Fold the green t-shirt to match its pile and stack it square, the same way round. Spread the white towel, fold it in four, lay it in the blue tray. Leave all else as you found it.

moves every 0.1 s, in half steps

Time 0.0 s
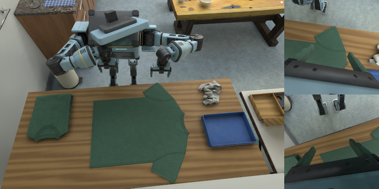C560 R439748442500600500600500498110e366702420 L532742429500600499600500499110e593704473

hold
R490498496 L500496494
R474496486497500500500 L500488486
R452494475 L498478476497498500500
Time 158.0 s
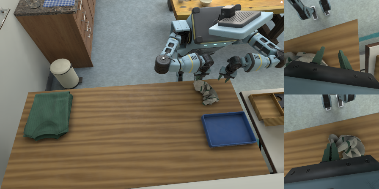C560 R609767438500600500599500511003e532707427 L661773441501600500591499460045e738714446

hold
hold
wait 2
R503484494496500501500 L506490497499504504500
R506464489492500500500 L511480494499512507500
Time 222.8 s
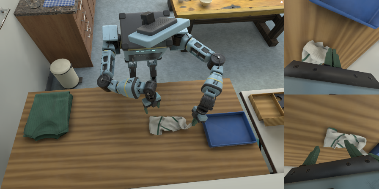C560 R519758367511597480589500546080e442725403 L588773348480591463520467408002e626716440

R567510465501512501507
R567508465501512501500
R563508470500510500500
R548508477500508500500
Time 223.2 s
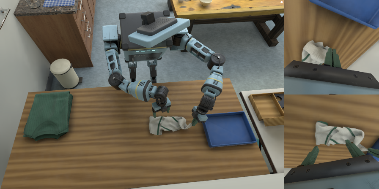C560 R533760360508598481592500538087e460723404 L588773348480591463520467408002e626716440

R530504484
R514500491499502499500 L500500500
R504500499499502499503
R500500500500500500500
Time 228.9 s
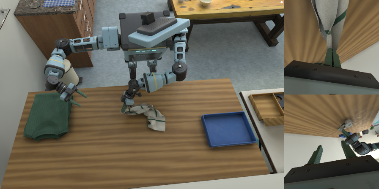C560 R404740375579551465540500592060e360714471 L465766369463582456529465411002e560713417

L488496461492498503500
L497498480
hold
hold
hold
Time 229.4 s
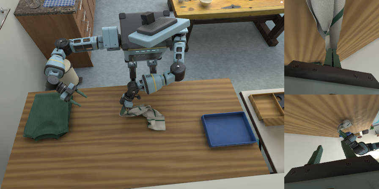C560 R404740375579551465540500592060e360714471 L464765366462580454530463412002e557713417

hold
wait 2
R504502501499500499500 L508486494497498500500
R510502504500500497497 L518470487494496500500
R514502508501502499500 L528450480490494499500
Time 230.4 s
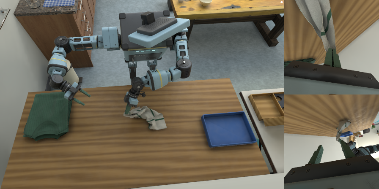C560 R410741378579549463542500591057e360711475 L475747359466575443534453419002e565703417

R526506511500502500497 L539428474487492499500
R527506510500504500500 L539428474487494499500
R527506510 L541428475487494499500
R530506510501502499500 L539428477489494497500e523462511
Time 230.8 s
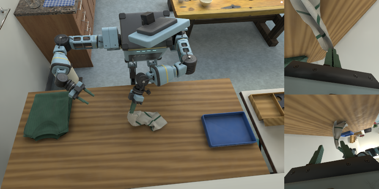C560 R415742380578549461544500590054e360709477 L483733354470570435537446424002e571695419

R533506510500502497500 L538426478490494499500e523458514
R533506510499502499500 L538426478490494499500
R533508510500502500497 L541426478491496497500
R535508509500502500500 L539428480493496496500
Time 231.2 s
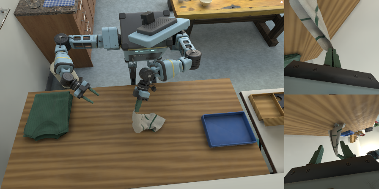C560 R423744382578548460546500589053e360709478 L493714349474565428539439431002e576687421

R538508509500502500497 L539426480491496497500
R540510508500502500500 L538426481491496497500
R543510508499502499500 L538424481491496497500e509470514
R543510508499502499500 L538424481491494497500e506466517
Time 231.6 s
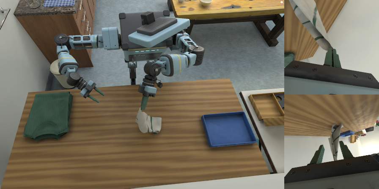C560 R432746384578547459547500588050e360709477 L501698344478561424540435436002e578681424

R541510509 L535428484491494497500e504470516
R533506507 L525446488e503480511
R521504504500502500497 L517466491496498499500
R510504501 L507486496
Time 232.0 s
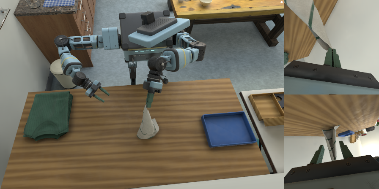C560 R439748386578547458548500588050e360710475 L507686342481558421541432439002e579676427

hold
hold
L500500500
hold
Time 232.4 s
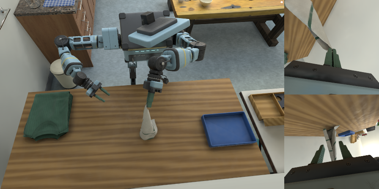C560 R440748386577547457548500588047e360710475 L507685342481558421541431440002e579676427

hold
hold
hold
hold
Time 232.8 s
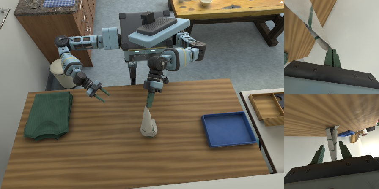C560 R440748386577547457548500588047e360710475 L507685342481558421541431440002e579676427

hold
hold
hold
hold
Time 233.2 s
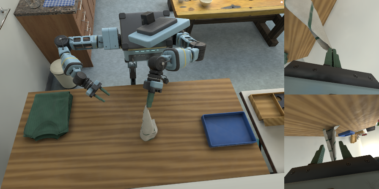C560 R440748386577547457548500588047e360710475 L507685342481558421541431440002e579676427

hold
hold
hold
hold
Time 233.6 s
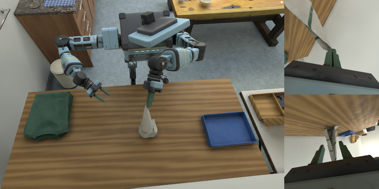C560 R440748386577547457548500588047e360710475 L507685342481558421541431440002e579676427

hold
hold
hold
hold
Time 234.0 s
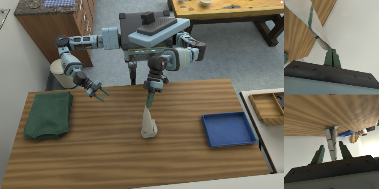C560 R440748386577547457548500588047e360710475 L507685342481558421541431440002e579676427

hold
hold
hold
hold
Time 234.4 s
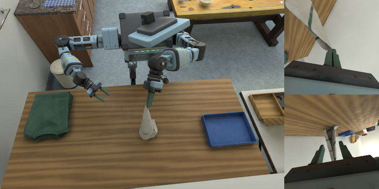C560 R440748386577547457548500588047e360710475 L507685342481558421541431440002e579676427

hold
hold
hold
hold
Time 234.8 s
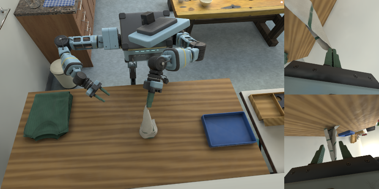C560 R440748386577547457548500588047e360710475 L507685342481558421541431440002e579676427

hold
hold
hold
hold
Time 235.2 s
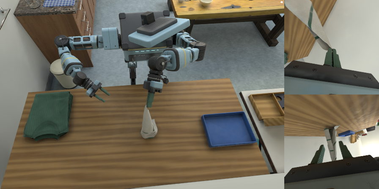C560 R440748386577547457548500588047e360710475 L507685342481558421541431440002e579676427

hold
hold
hold
hold
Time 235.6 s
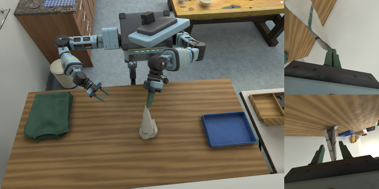C560 R440748386577547457548500588047e360710475 L507685342481558421541431440002e579676427

hold
R510504496501504499500 L500494500
R521510490501508499500 L500490500
R531516483500514500500 L500484500
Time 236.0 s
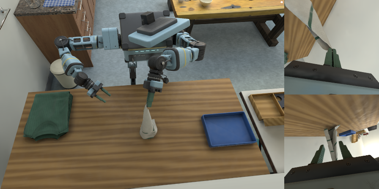C560 R442749385576547455551500586047e360712474 L507684342481558421541431440002e579676427

R538520478500518503500 L501482499497500500500
R541520478500518500500 L503482500
R539516480500518500500 L503482500
R537516480500518500500 L500482500
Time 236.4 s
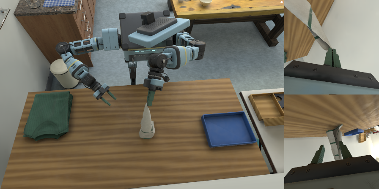C560 R451753380570547446561500579047e361719467 L508680342481557420541430441002e578675428

R538518478500518500500 L500482500497498500500
R541520478500518500500 L500480500
R544520475500520500500 L500478500
R545522474500522500500 L500478500
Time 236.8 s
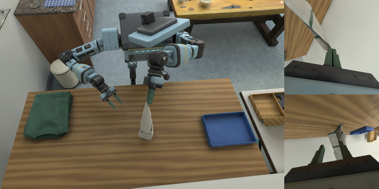C560 R460757376562547437571500570047e366731457 L508676342482556419541430442002e576673428

R546522473500524500500 L500478500497498500500
R546520473500524500500 L500478500
R549522473500524500500 L501476499497498500500
R549522473500522500500 L503476500
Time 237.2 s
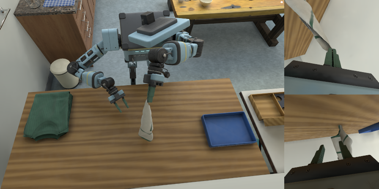C560 R471762370550547427582500557047e377749446 L508671342483555418542429443002e574671429

R542520480500518500500 L501478501
R527512487500514500500 L500486500499500499500
R515508493500508500500 L497492500
hold
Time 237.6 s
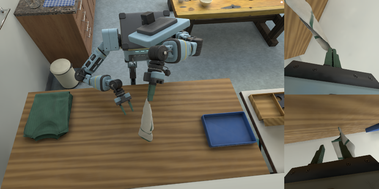C560 R478765366542547422588500548047e387758440 L508668342483554418541428444002e573670430

hold
hold
hold
hold
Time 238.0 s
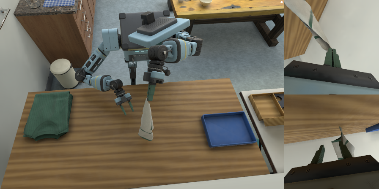C560 R478765366542547422588500548047e387758440 L508667342483554418541428444002e573670430

hold
hold
hold
hold
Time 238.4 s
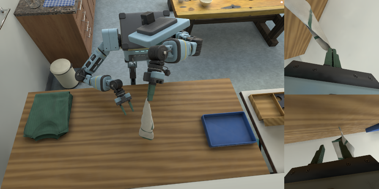C560 R478765366542547423588500548047e387758440 L508668342483554418541428444002e573670430

hold
hold
hold
hold
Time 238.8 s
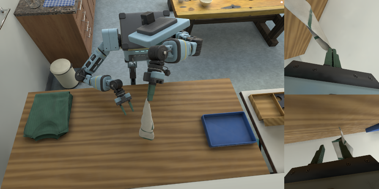C560 R478765366542547423588500548047e387758440 L508668342483554418541428444002e573670430

hold
hold
hold
hold
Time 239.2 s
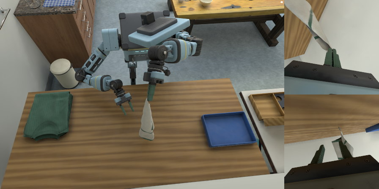C560 R478765366542547423588500548047e387758440 L508668342483554418541428444002e573670430

hold
hold
hold
hold
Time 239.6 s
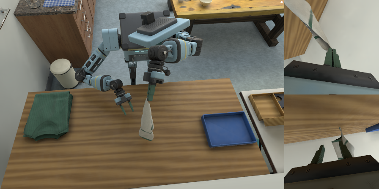C560 R478765366542547423588500548047e387758440 L508668342483554418541428444002e573670430

hold
hold
hold
hold
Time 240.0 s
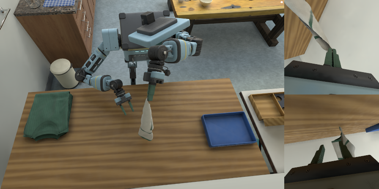C560 R478765366542547423588500548047e387758440 L508668342483554418541428444002e573670430

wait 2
R503500500500502500500
R510500498499506501500
R518502498497512500497
R531504497496520499500
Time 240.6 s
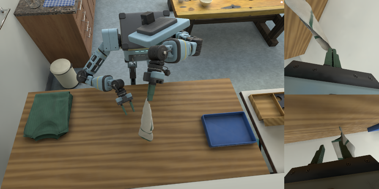C560 R481766366539546420590500544046e391761438 L508668342483554418541428444002e573670430

R541504495496528499500
R547502495496530499500
R548502497496530499500
R545504497494532500500
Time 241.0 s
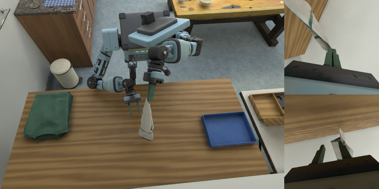C560 R491766365521543412597500523044e411771433 L508668342483554418541428444002e573670430

R544504498494532500500
R545502499494530497500
R544502498494528497500
R499502499500500500500
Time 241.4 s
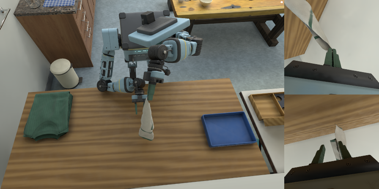C560 R498766365505539408600500506044e426775430 L508667342483554418541428444002e573670430

hold
hold
hold
hold
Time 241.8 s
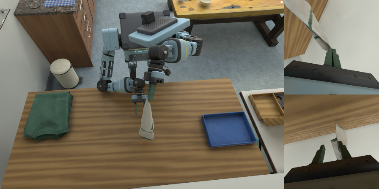C560 R497766364504539408600501505044e426775430 L508667342483554418542428444002e573670430

R497502497
R499502499e496492493
Re491486489
Re490484487
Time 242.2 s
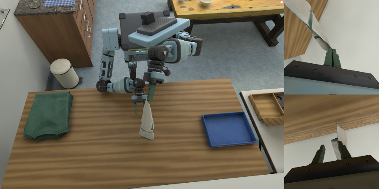C560 R497766364504539408600501505044e425774429 L508668341483554418541428444002e573670430

R500498500
hold
hold
hold
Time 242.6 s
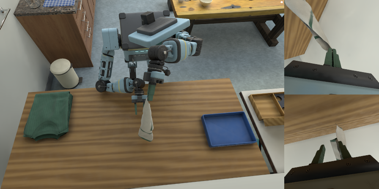C560 R497766364504539408600501505044e424773428 L508667342483554418541428444002e573670430

R500500500
hold
hold
hold
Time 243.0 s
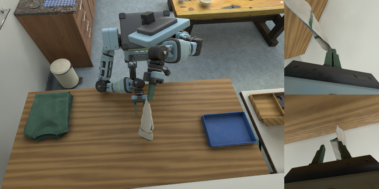C560 R497766364504539408600501505044e424773428 L508667342483554418541428444002e573670430

hold
hold
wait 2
Re491484486
R501500501e481460471
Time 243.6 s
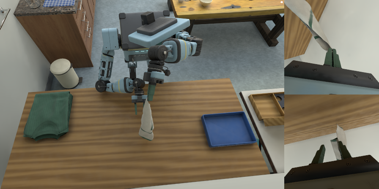C560 R497766364504539408600501505044e424771427 L508668342483554418542428444002e573670430

R500498500e477448463
Re478442462
Re483442463
Re488440466
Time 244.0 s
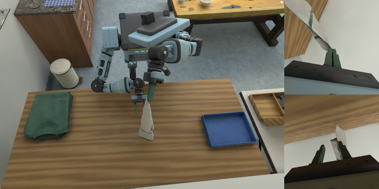C560 R497766364504539408600501505044e419759419 L508668342483554418541428444002e573670430

R501500501e491440469
Re494440472
Re495438473
Re500438475
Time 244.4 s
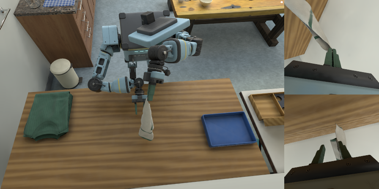C560 R497766364504539408600501505044e418746412 L508668342483554418541428444002e573670430

Re503438477
Re504456484
hold
hold
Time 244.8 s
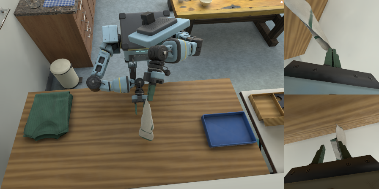C560 R497766364504539408600500505044e418737409 L508668342483554418541428444002e573670430

hold
hold
hold
hold
R503494494503502500497
